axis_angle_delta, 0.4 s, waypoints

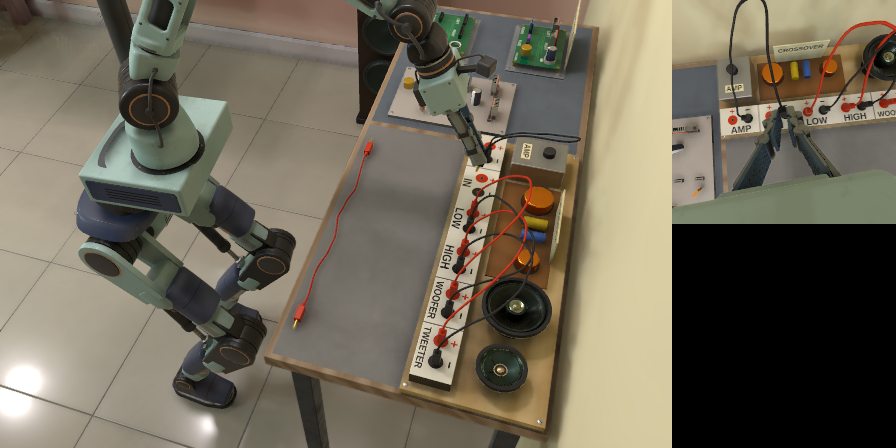R 637 24 989, 46 -7 -89, 5 -99 10, 11. Base. Camera 630 -831 1801, -19 61 -77, 97 24 -5

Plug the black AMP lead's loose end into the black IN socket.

position: 0.2 -0.1 -4.2; rotation: 0.32 -0.87 -0.39 13.6; gripper: 0.0
base: 0.0 0.0 0.0
